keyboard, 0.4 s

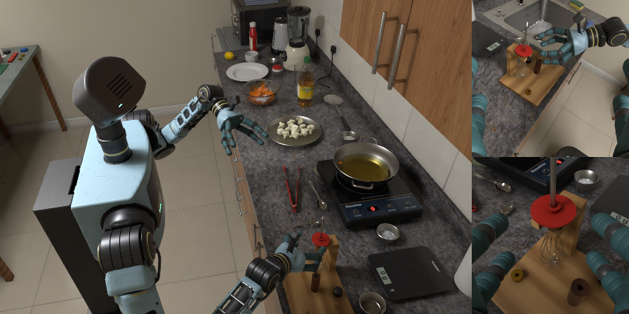R 158 893 684, 63 41 66, 73 0 -69, 65, tips 19 -41 131, 19 41 131, -19 40 131, -19 -41 131. L -6 685 929, 52 37 -77, -76 -22 -62, 112, tips 19 66 131, 19 -66 131, -19 -66 131, -19 66 131. Base. Camera 1082, -4 62 78, 100 6 0

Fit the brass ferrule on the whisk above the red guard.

R> a5 f62 w50 k6 e5 j7 x31 thumb 0 12 0 index 0 -12 0 middle 0 -12 0 ring 0 12 0 L> d1 w1
